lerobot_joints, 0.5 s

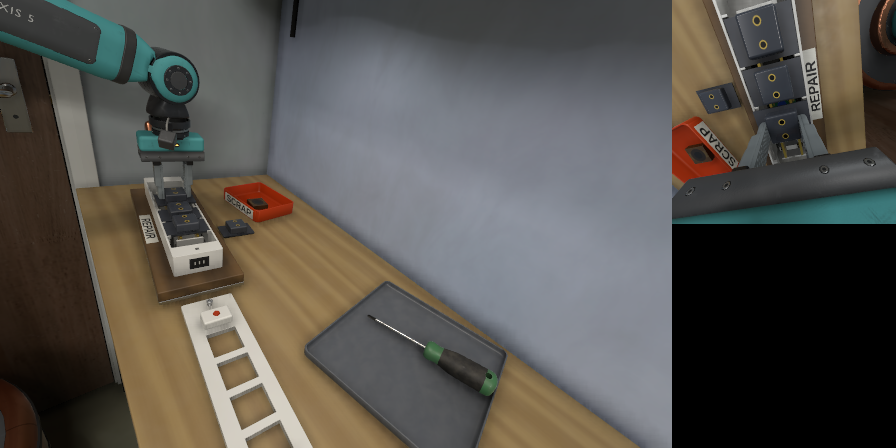R joints -25 -4 111 0 73 -77, 555 231 95, 0 0 -100, -98 -20 0, 39. Camera 584 -435 389, 43 78 -45, 90 -39 19
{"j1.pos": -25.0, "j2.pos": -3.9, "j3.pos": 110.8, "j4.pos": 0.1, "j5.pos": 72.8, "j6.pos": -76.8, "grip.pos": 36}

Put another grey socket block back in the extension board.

{"j1.pos": -25.3, "j2.pos": -3.7, "j3.pos": 111.8, "j4.pos": 0.1, "j5.pos": 71.5, "j6.pos": -76.6, "grip.pos": 30}
